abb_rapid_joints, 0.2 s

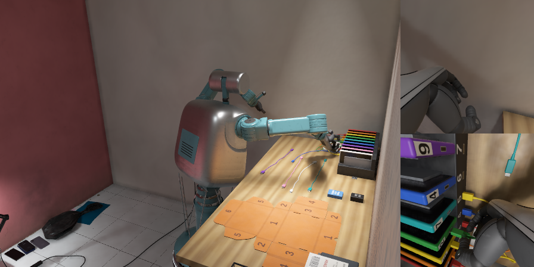R joints 118 46 -122 99 -146 51 93, 721 -307 83, 99 -15 0, 0 0 -100, 6, tips 17 32 106, 18 62 108, 6 43 74. L joints 141 31 -112 129 -113 96 -7, 549 153 189, 57 -25 -79, -40 -92 0, 10, tips 17 -29 106, 17 -65 108, 6 -43 74. Torso joints 154. Base. Camera -854 -1411 804, 47 81 -34, 85 -52 -5
T_ROB_R: MoveAbsJ [118.2,45.8,-122.3,99.1,-145.9,50.7,93.2], vmax, fine, tool0;
T_ROB_R: g_MoveTo 5.8;
T_ROB_R: Set_thumb [17.3,32.0,106.2];
T_ROB_R: Set_index [18.0,62.3,107.5];
T_ROB_R: Set_middle [6.5,43.4,74.1];
T_ROB_L: MoveAbsJ [140.8,31.3,-112.2,128.8,-113.2,95.9,-6.9], vmax, fine, tool0;
T_ROB_L: g_MoveTo 10.3;
T_ROB_L: Set_thumb [17.4,-28.9,106.5];
T_ROB_L: Set_index [17.4,-65.1,107.8];
T_ROB_L: Set_middle [6.4,-43.2,74.3];
Set_torso [154.2];
Set_base [0.0,0.0,0.0];

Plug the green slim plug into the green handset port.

T_ROB_R: MoveAbsJ [118.2,45.8,-122.3,99.1,-145.8,50.7,93.2], vmax, fine, tool0;
T_ROB_R: g_MoveTo 0.9;
T_ROB_R: Set_thumb [17.3,36.0,106.2];
T_ROB_R: Set_index [18.1,57.3,107.6];
T_ROB_R: Set_middle [6.4,44.0,74.3];
T_ROB_L: g_MoveTo 10.6;
T_ROB_L: Set_thumb [17.4,-28.8,106.5];
T_ROB_L: Set_index [17.2,-65.4,108.3];
T_ROB_L: Set_middle [6.4,-43.3,74.5];
Set_base [0.1,-0.1,0.0];
